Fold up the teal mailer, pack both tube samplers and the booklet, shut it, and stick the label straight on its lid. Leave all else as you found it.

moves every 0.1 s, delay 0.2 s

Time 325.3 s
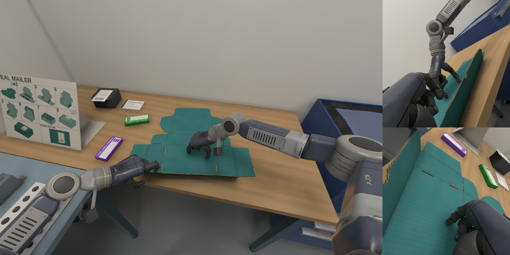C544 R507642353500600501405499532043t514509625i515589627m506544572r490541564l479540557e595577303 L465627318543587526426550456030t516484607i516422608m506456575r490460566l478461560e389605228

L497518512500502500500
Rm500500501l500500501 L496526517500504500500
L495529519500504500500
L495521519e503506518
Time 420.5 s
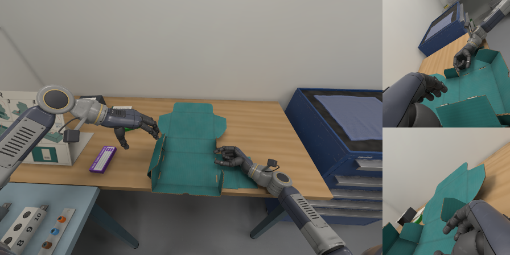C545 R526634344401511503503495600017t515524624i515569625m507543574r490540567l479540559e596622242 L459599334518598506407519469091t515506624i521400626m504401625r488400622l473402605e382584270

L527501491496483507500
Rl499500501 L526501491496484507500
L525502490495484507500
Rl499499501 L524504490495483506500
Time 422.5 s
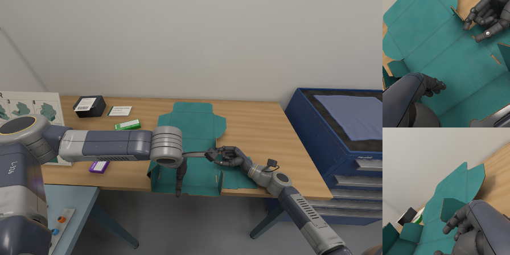C545 R526634344401510503502495600017t515524624i515569625m507543574r490540567l479539559e595623242 L491630314498596471495471405096t515512623i521395625m504394625r487393621l472396602e412568307

L500516501
L500510501
L500509500
L499508499m500496501
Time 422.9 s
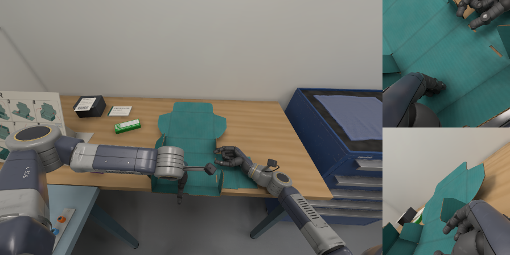C545 R526634344401511503502495600017t515524624i515569625m507543574r490540567l479539560e595622243 L491639316498596474495473404096t515512623i521395625m504397625r487393621l472396602e412573306

L499507498
Lm500493501
Lm500491501
Rl500499501 Lm500490501
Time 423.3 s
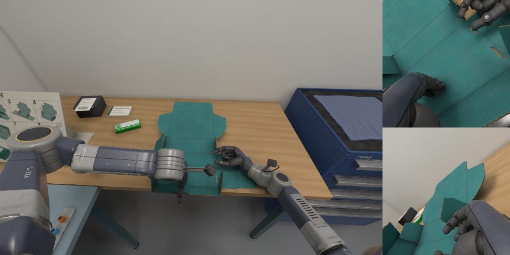C544 R526634345401510503502495600017t515524624i515569625m507543574r490540567l478539560e595623243 L491639316498597476495476403096t515512623i521396625m504399625r487393621l472396602e412574307

Lm500489501
Lm500488500
Lm500488500
Rl499500499 Lm500487499
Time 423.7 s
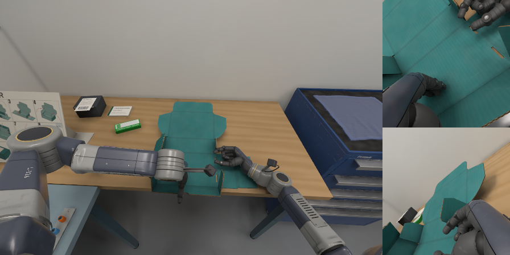C544 R526634345401511503502495600017t515524624i515569625m507543574r490540567l479538560e595623243 L491639316498597476495476403096t515512623i521396625m504398626r487393621l472396602e412574307

Lm500486499
Lm500485499
hold
Lm500484498
Lm501483498
Lm501483497
Rl499500500 Lm501482497
hold
Lm500481496
hold
Lm501480496
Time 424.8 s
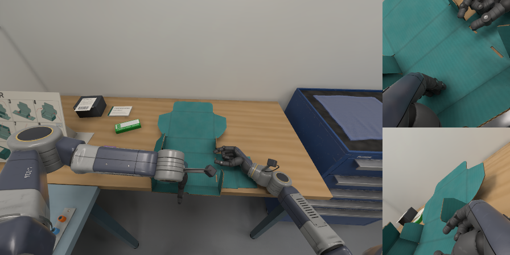C544 R526634345401510503502495600017t515524624i515569625m507543574r490540567l477538560e595623244 L491639316498597476495476403096t515512623i521396625m504396626r487393621l472396602e412574307

hold
Lm501480496
hold
Lm501479495
hold
Lm501478495
hold
hold
Lm501478494
Lm501477494
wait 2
Lm500484496
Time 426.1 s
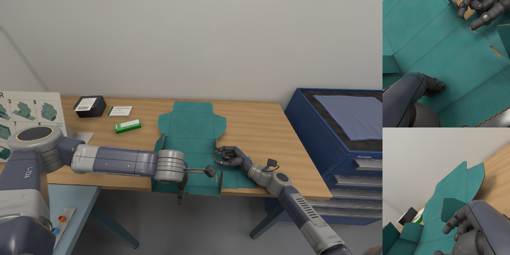C544 R526634345401510502502495600017t515524624i515569625m507543574r490540567l477538560e595623244 L491639316498597476495476403096t515512623i521396625m504392624r487393621l472396602e413574307

Lm500488497
Lm500493499
Lm499497500
Lm499501502
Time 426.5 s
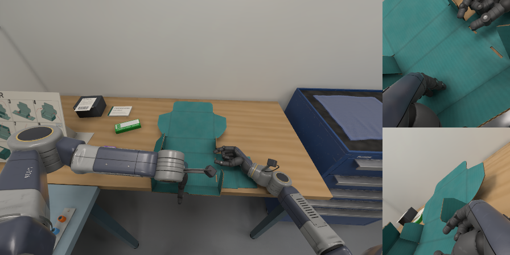C544 R526634345401510503502495600017t515524624i515569625m507543574r490540567l477538560e595623244 L491639316498597477495477403096t515512623i521396625m505380622r487393621l472396602e412574307

Lm499504503
Lm499506503
Ri499501500 Lm499509504
Lm499511504
Lm499513504
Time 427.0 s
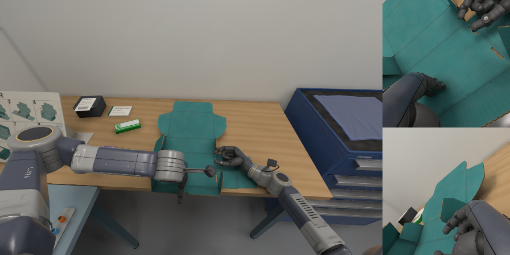C544 R526634345401510503502495600017t515524624i515569625m507543574r490540567l477538560e595623243 L491639316498597477495477403096t515512623i521396625m504382622r487393621l472396602e412574307

Lm499514504
Lm499516505
Lm499517505
Lm499519505
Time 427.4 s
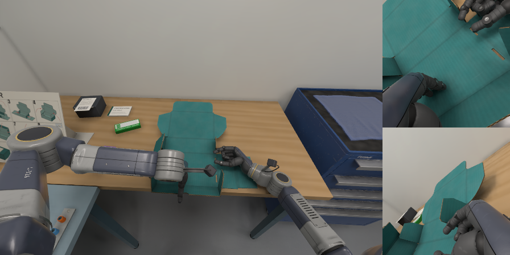C545 R526634345401511503502495600017t515524624i515569625m507543574r490540567l477539560e595623243 L491639317498597478495478403096t515512623i521396625m504385623r487393621l472396602e412574307

Lm499520504
Rl499499501 Lm499522504
Lm499522504
Lm499520503
R501502499t500496500i500505500 Lt500492502i500503501m500514502r500504500l500502501
R510497498t500488500i500515500 L499507497492500500500t500483501i500512500m500513500r500512500l500509505
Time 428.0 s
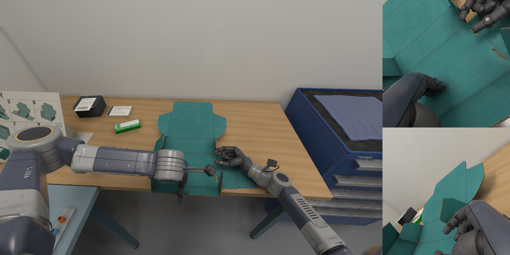C545 R526634344401511503502495600017t515524624i515569625m507543574r490540567l477538560e595622243 L491639317498597478495477403096t515512623i521396625m504392625r487393621l472396602e412574306

R521490496t500480500i501526499l500501499 L500507501490500500500i500512500m501513500r500512500l500508504
R527476498i501525498l501501499 L500506502491500500500t500500501i500510499m501513500r500512500l500507503
R525464501499500501500i501520498l502501499e524481500 L500506502492500501500i500515501m500511500r500512500l500511503
R522465506496498497500t500497500i500507499 L500507502492500501500i501510501m500505500r500510500l500506502
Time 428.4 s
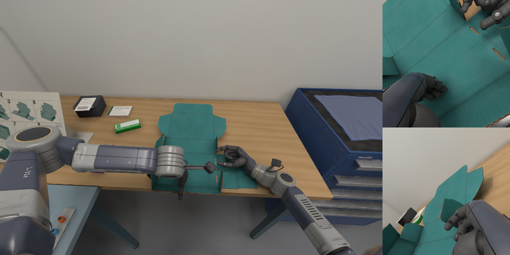C545 R532631343401510503502496600040t515510624i515587625m507543574r490540567l476538560e599620241 L491639318498596472495472404082t515502624i520401624m504409625r488405622l473405607e412574306

R518472510494496494500i500495501 L499507501493500501500t501496501i501510501m500504500r500505500l499504500e502500501
R515478514491495492500i500490501l501500500 L499507500493500501500i501509501r500502500l499499499
R514482516489494490500i500492501 L499507499492501501500i500509501r500501500
R513483517489494489500 L500507499492501501500t501491503i500505501r500504500l499501498
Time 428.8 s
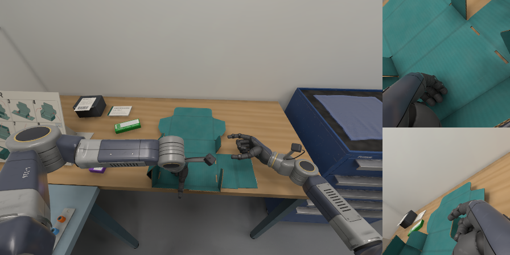C545 R540619346401514499500501600052t515504624i516598624m507543574r490540567l478539559e609610245 L491639320498594467496467406087t514514622i521408624m504416625r488415622l473416610e412573306

R512483517490494489500 L500507499492501501500t501485504i500506501m500501500
R507489510493496493500 L499507499492500501500
R502496503 L499508500492500501500
L499508501491500501500
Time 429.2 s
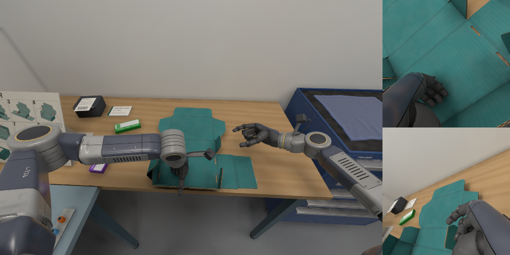C545 R546612353405529487492518598048t515504624i516590625m507543574r490540567l479539559e619590259 L491638321498592461495461408085t514515622i520412625m504417625r488418622l473419610e413573307

L499509501491500501500
L499509500492501501500
L499509499493501501500
L499508498494500501500
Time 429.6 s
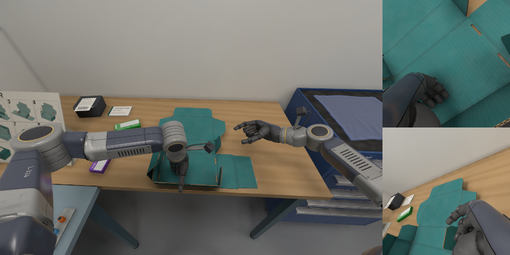C545 R547611354406530485491521597048t515504624i516590625m507543574r490540567l479539559e620587261 L492638323498588452496452412080t514513623i520417625m504418625r488419622l472418609e414574308

R499499500
L498508496
hold
hold
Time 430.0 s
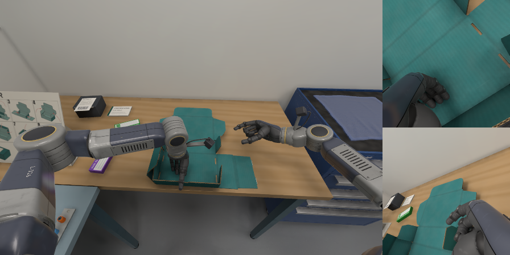C545 R547611354406530485491521597048t515504624i516590625m507543574r490540567l479539559e620587261 L492638323498585448496448415079t514512623i520419625m504418625r488419622l472418609e415574308

R498501506498499498500 L499508497494501501500
R497501512496498496500e499486520 L499508499491501501500
R497502515495498495500e498483524 L499508499490500501500
R497502515495498496500e496486523 L499508499490500501500e508502503
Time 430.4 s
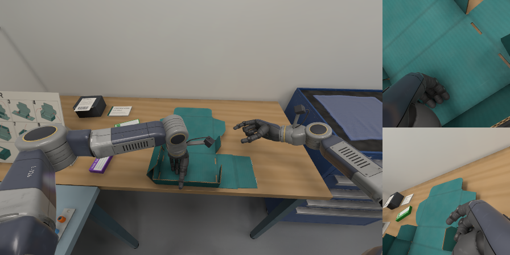C545 R546611356407532483490524597048t515504624i516590625m507543574r490540567l479539559e620584265 L492638324497583444496444418076t514511623i520420625m504419625r488419622l472418609e416575308

R496502514496498496500 L502507500490500501500
R496502514496498495500 L506507502491500501500
R497502514495498495500 L512507505t501489502i501495501m500497501
R498502515495498496500 L518507507t503488502
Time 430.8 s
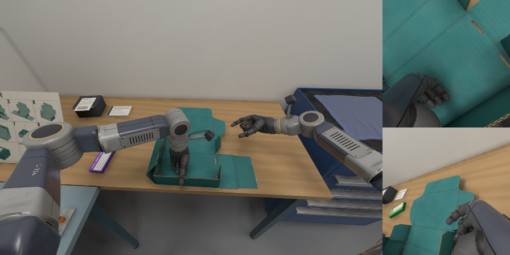C545 R546612362410537478489531594048t515504624i516590625m507543574r490540567l479539559e618578274 L492638326496576435497435424069t512507624i520423625m503424624r488419622l472418609e420574310

R498502515495498496500 L520507509498499499500t503488502i501495500
R498502515496498495500 L520507510t502486502i500495500m501494501
R498502515496498495500 L517506508498499499500i500496500
R497503515495498496500 L514506506t502484503m501494501
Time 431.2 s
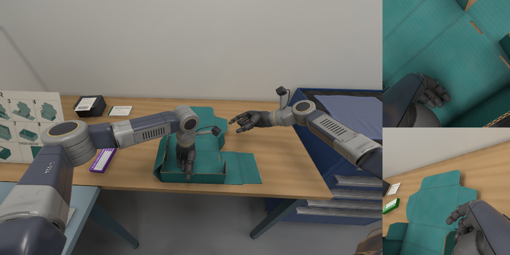C545 R545613368413540472488538592048t515504624i516590625m507543574r490540567l479539559e614575282 L499638330497575434498434425066t513506624i520424625m503426624r488419622l472418609e426575312

R497503515495498496500e484489522 L510507504
R497502514496498496500 L506506502t502482503i501498501m501495501
R498501508498498497500
hold
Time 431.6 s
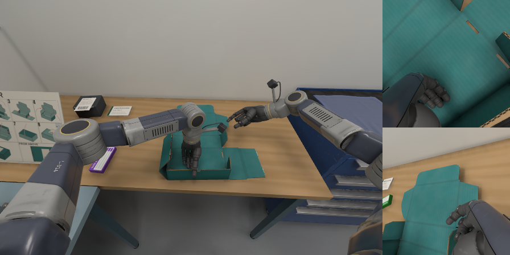C545 R544614375417544466488545588048t515504624i516590625m507543574r490540567l479539559e607570293 L503638332497575434499433425066t512506624i520424625m503426623r488419622l472418609e433575314

L502507500
hold
hold
hold
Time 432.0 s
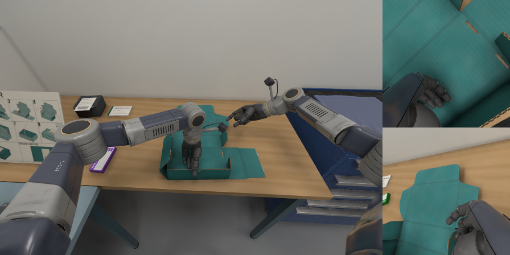C544 R543614375418545465488546588048t515504624i516590625m507543574r490540567l479539559e606570294 L504638332498575433498433425066t512506624i521424625m503426623r488419622l472418609e433575314

R501501502
R501502502
hold
hold
hold
